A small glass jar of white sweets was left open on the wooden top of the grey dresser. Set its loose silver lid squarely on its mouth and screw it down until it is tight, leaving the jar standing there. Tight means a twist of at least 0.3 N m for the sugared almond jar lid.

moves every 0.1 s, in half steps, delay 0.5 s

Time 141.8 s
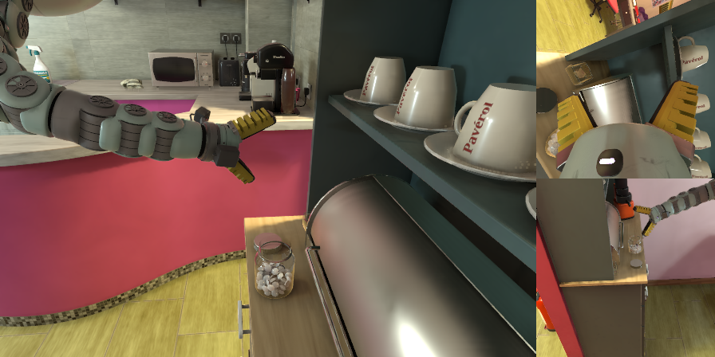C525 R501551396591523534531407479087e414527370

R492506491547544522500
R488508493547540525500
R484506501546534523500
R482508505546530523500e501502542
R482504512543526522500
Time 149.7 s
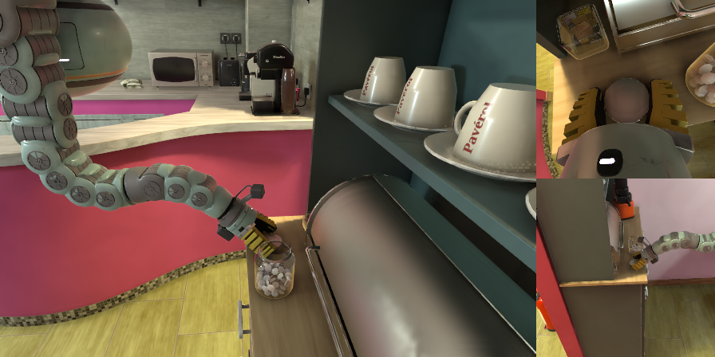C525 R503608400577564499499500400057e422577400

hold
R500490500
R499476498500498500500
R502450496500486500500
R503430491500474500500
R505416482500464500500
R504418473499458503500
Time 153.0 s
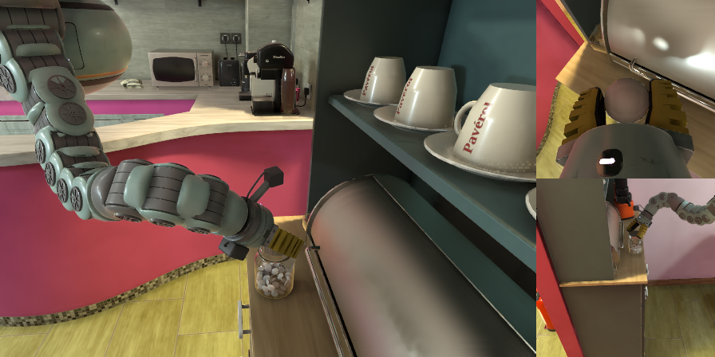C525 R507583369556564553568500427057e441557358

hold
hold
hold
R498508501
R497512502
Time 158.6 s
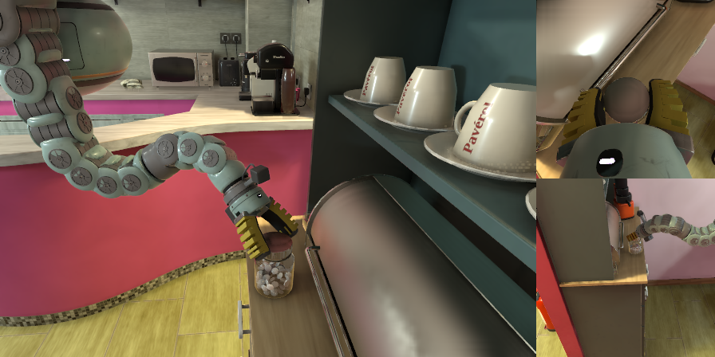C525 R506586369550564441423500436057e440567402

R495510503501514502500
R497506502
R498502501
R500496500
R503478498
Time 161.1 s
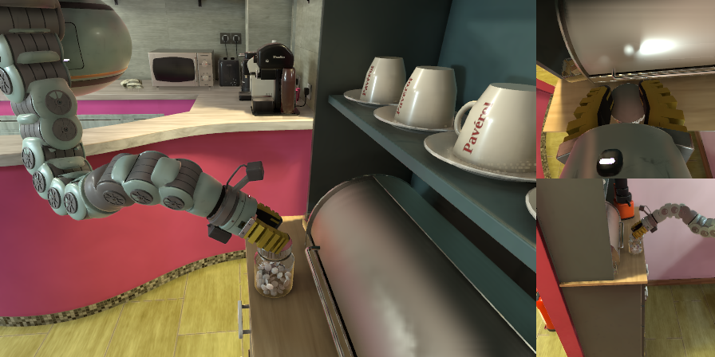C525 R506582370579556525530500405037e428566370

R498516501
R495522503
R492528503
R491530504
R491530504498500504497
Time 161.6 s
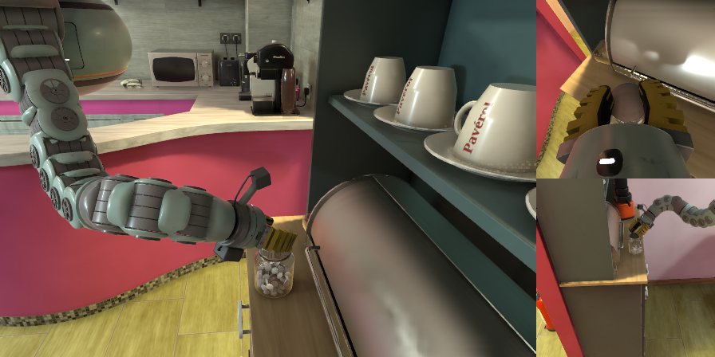C525 R505582369563553557567500426037e437561358

hold
R491530504498502504500
hold
hold
R491530504498512504500
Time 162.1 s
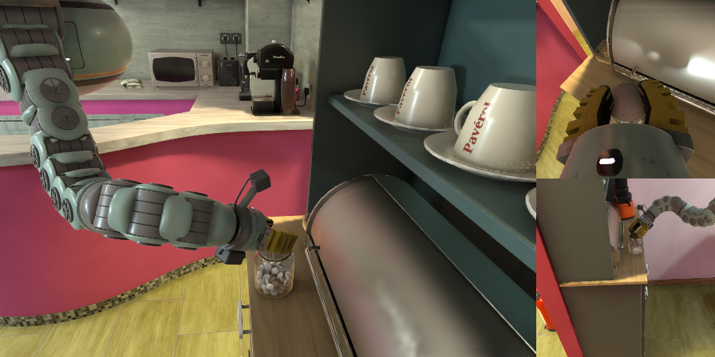C525 R506582370563551558568499427038e436562359

R491530504499526506500
R491532504497542507500
R492532505497554507500
R492532505499562506500
R492532505500562504500
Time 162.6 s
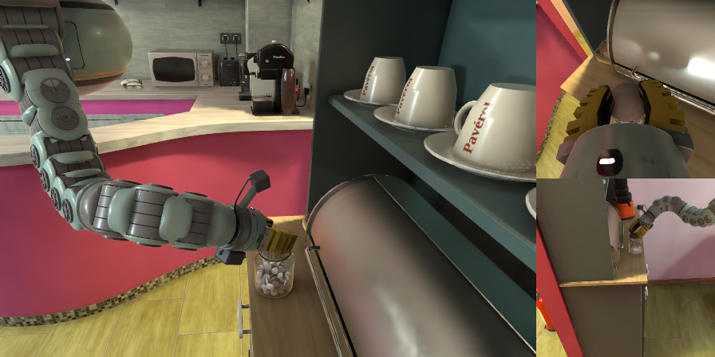C525 R505582370567551554563500423037e435563360

R492532505500562504500
R492532505502562506500
R492532505502562506500e495516574
R492532505502562506500e503512564
R492530505503560505500e513508565
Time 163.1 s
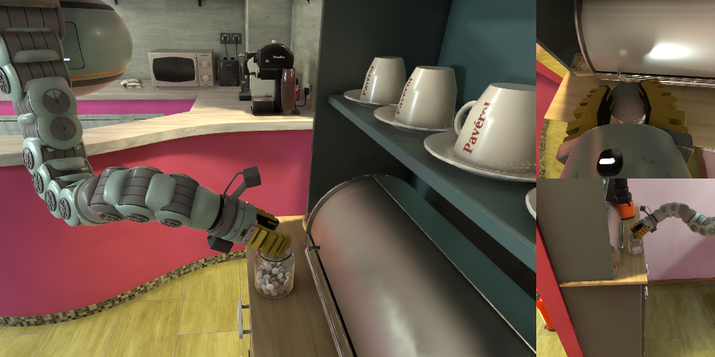C525 R505582370584551519523500403037e425569373

R492530503503560505500e524504575
R491532504503560505500e534500578
R491532504504562507500e542494573
R490532506506562506500
R490532506505562504500
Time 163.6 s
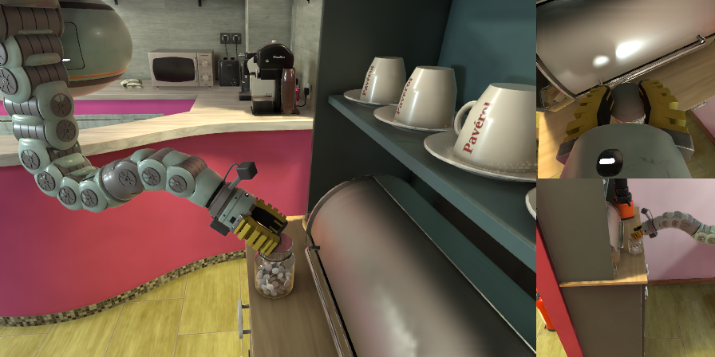C525 R505582370581551471467500406037e425572392

R488532508505562504500
R488530508505560504500
R488530508504548502500
R488528508504532502510
R492520505506516501500
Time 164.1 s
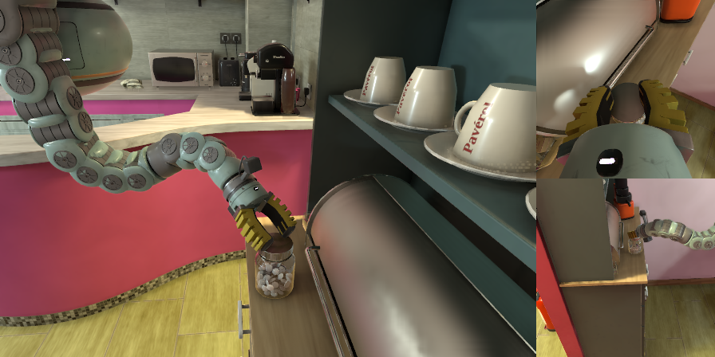C525 R506582369553551432421500438037e438568409

R495512503
R497502502
R497494502503500501495
R499490498500490500490
R501494497500478500486
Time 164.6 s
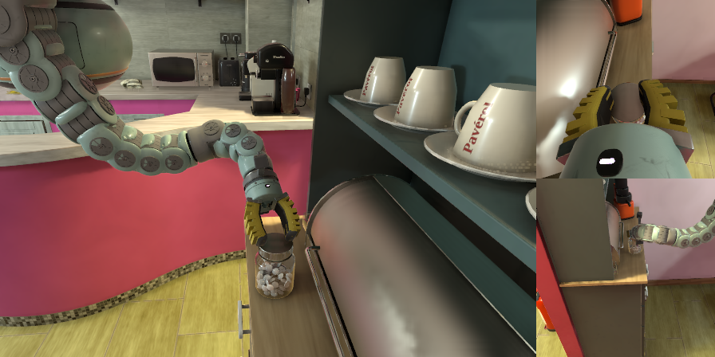C525 R506582369524552418404500472038e452562414

R499502498502458499500
R502500499501440497500
R498502497499432498500
R499502498500430500500
R500500500499430498500
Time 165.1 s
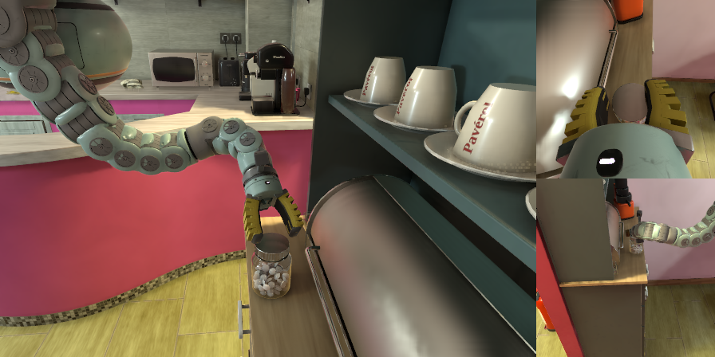C525 R506581370533554422408500460048e450562413

R502500499499430498500e455514445
R502500499499432498500e471508445
R502500499499432498500e486502445
R503498501499432498500
R503498501499430498500e505498416
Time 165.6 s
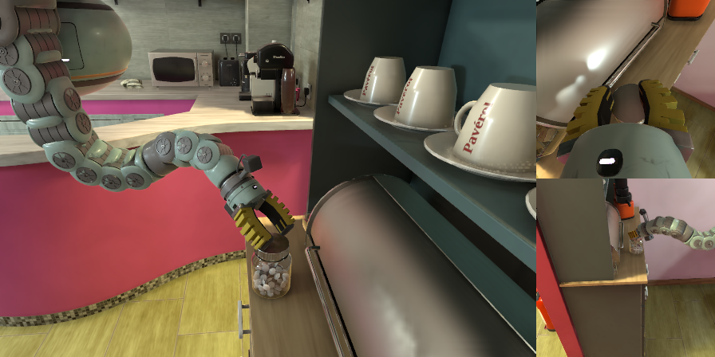C525 R505582370570554453444500417037e432569404

R501500502500430500500
R499500503500428500500
R500498500500428500500
R499500498501430502500
R497500499501440502500
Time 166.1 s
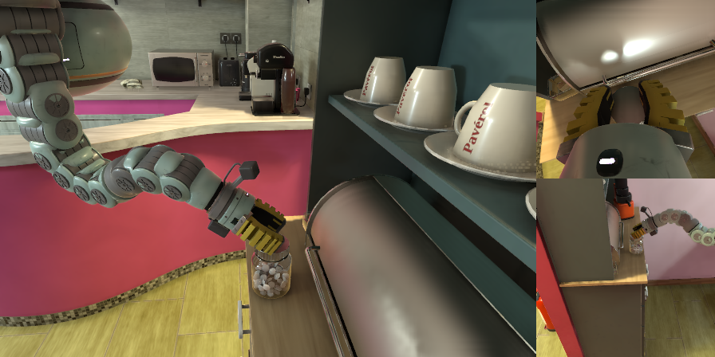C525 R506582369585553503503500400037e429570387

R497498499500456500500
R497504502500474500500
R498516501
R495528503499498503500
R491532504
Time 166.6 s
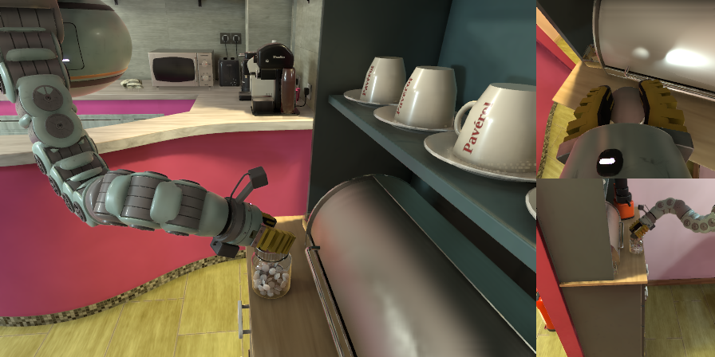C525 R506582369568553552561500421037e437563364

R487538506499504503500
R487538506499514506497
R489538505497528507500
R489540505497544507500
R488540508499554506500
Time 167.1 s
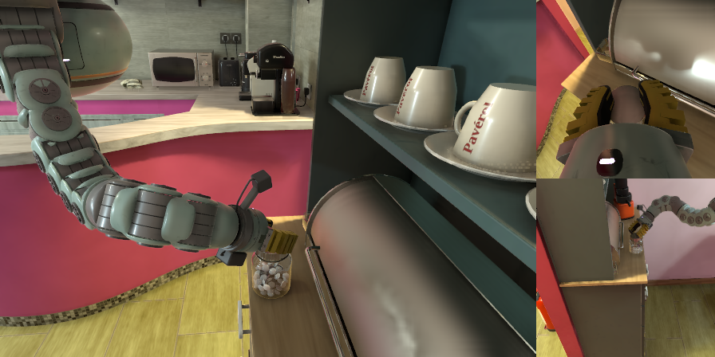C525 R506582370562551560570499429037e439562360

R487544509500558507500
R486548511500556507500
R486550511500550507500
R486552511501540509500
R486552511502526511500
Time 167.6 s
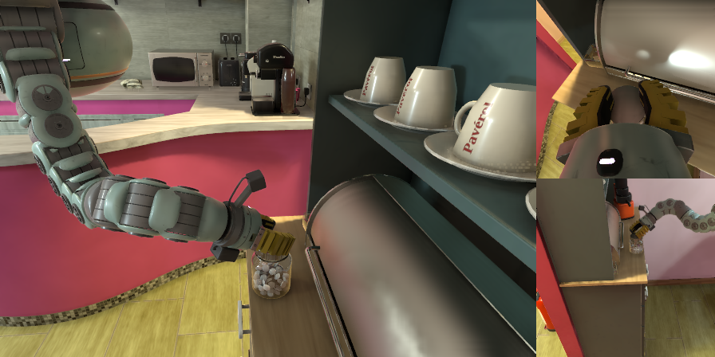C525 R505583369577550539546499411037e432568371

R484552513500514512500
R486552511
hold
hold
R486554511500504512500
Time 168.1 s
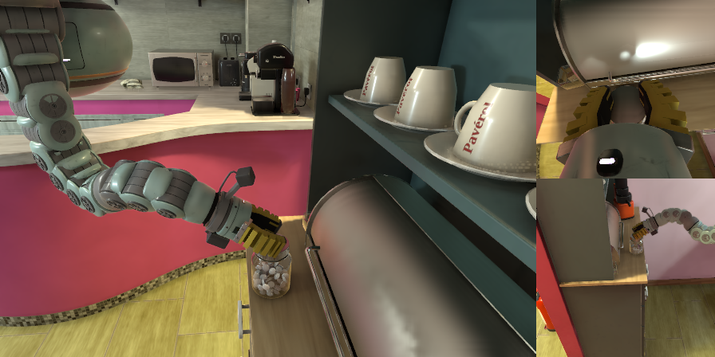C525 R505583369587549505506499400037e426572387

R484556513500506512500
R484556513501510513500
R484558513501512513500
R483558514503514512500
R483560514503518512500
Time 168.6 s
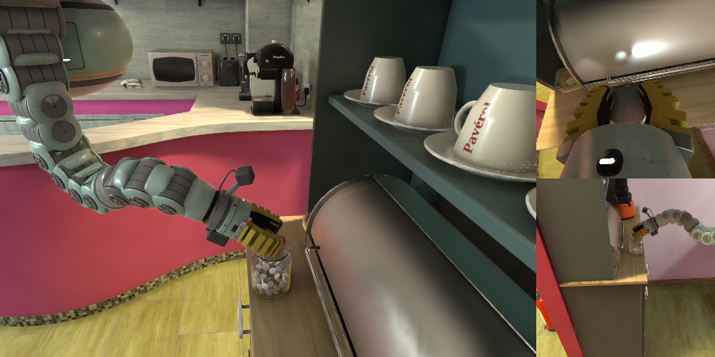C525 R505583369587548503504499400037e425572389

R483562514503520512500
R483562514504518514500
R484562515503518515500
R482562516504518514500
R482564516504518514500
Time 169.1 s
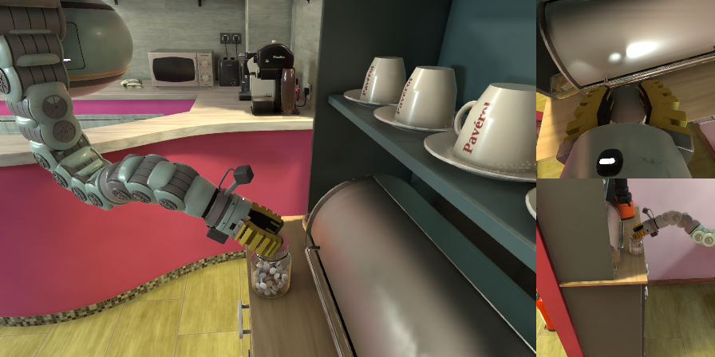C525 R505583369588548492492499400037e425572394

R484564515504516514500
R485564517505512516500
hold
hold
hold
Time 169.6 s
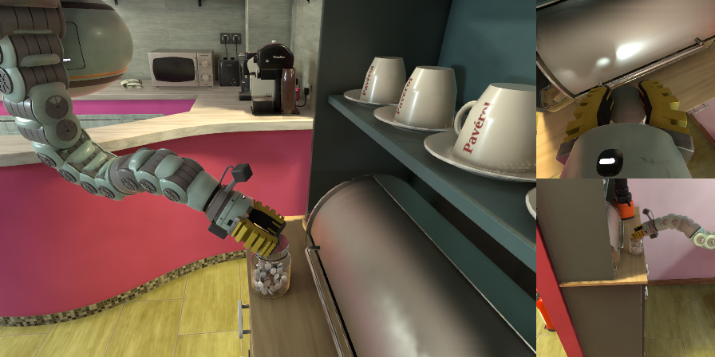C525 R505583369585547476473499404037e426571403

R483562518506500513500
R483564518506504513500
R483564518506506513500
R483564518507508515500
R483564518507506515500
hold
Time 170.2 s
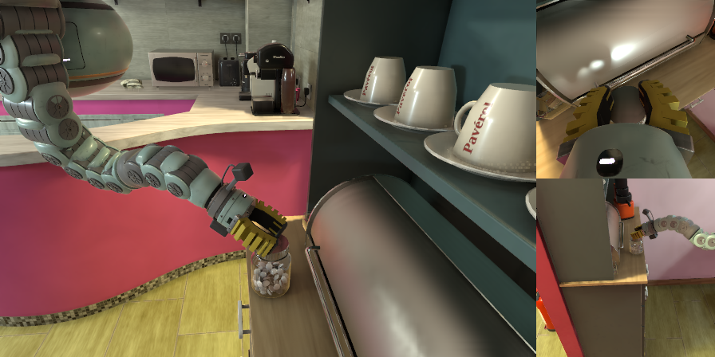C525 R505583369584548473469499405037e427570406

hold
R488548515507500515510
R494534513
R499518510
R503500508504500507540
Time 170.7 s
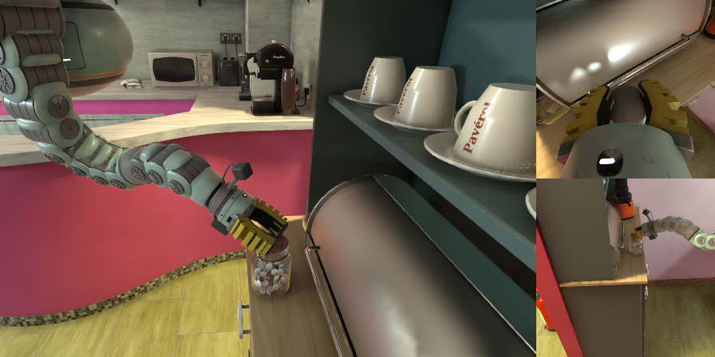C525 R505583369582547468464500407037e427569408

R502490503503500505540
R498478497501502502538
R487462487
R474454481
R460458471
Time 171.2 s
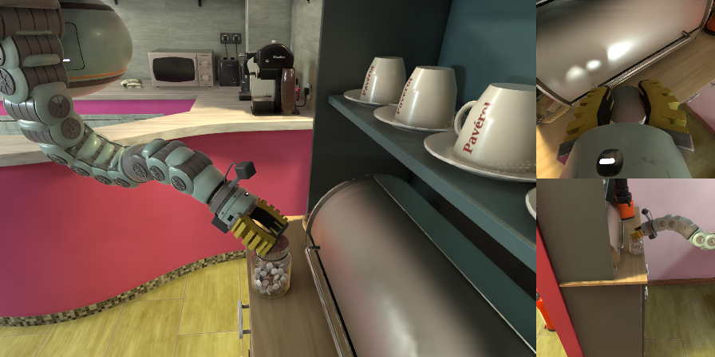C525 R505582370580552469464500407042e431567408

R452472467
R456482469
R465488475
R478494484
R485496488
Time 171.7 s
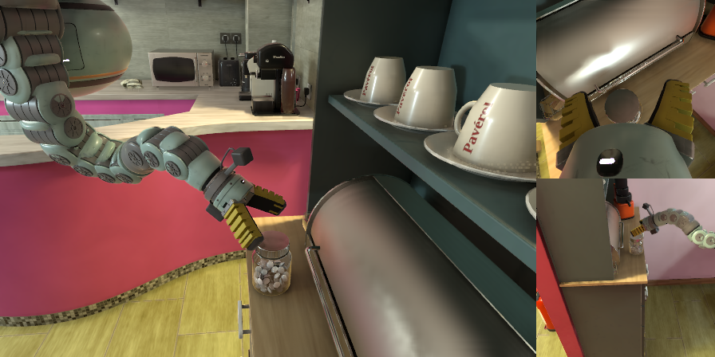C525 R500573366579553469464500407087e430564406

hold
hold
R500500500
hold
hold
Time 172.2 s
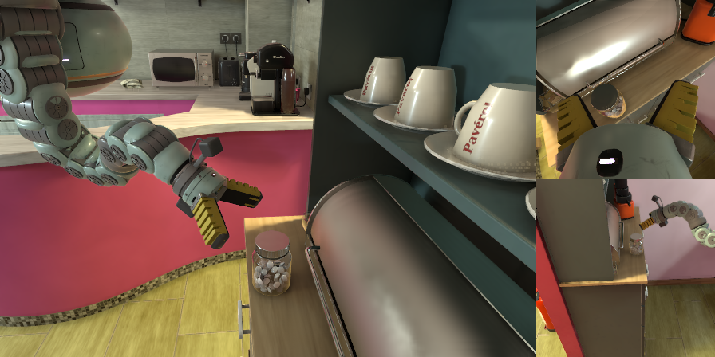C525 R491570360579553469464500407087e427564402

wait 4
R505504504500496500460
R514508510500492500460
R525512520500484500460
R534518530499478498500
R543526537500474500460
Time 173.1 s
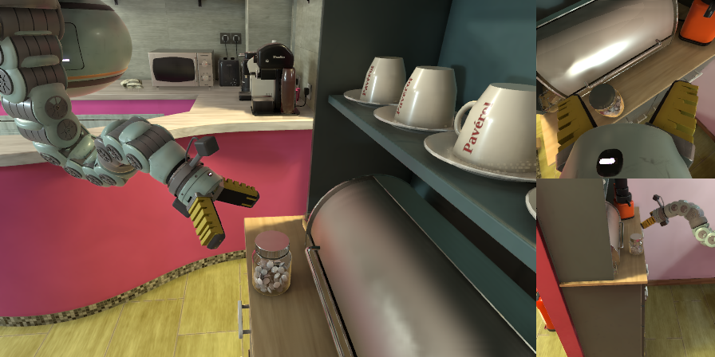C525 R491569360579553469463500407087e427564402

R543534541500470500461
R532536532500472500500
R517538520501478502500
R508528509500486500500
R502520503500492500500
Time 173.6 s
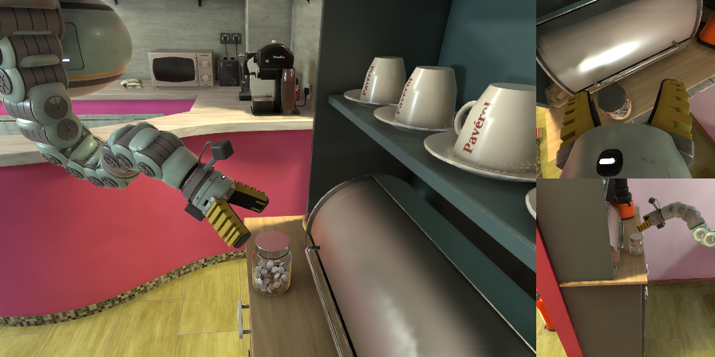C525 R500574367583553484481500402064e429565401

R500512500500496500500
R500510500
R498514501
R495520503
R492528505501500502497
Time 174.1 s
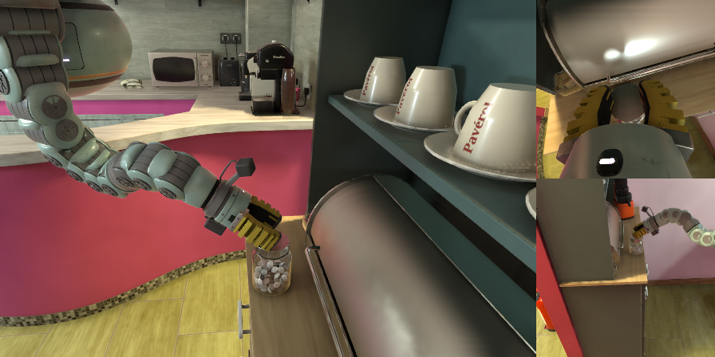C525 R504582371585553496496500400038e430568397

R488538508
R487544509
R485550510
R483554511
R483558511
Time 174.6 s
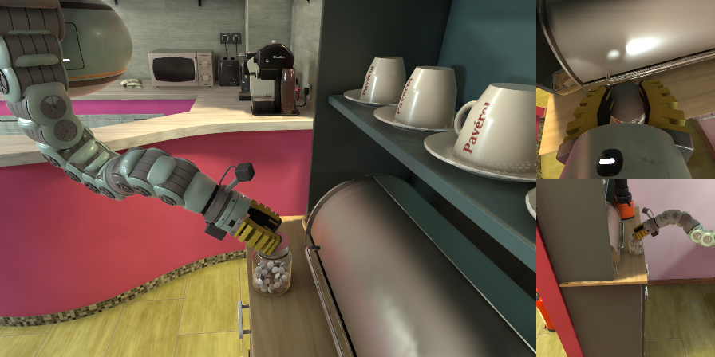C525 R504583371586550497496500400038e428569397

hold
hold
R482558512
R482560512500502514500
R480562513500506514500
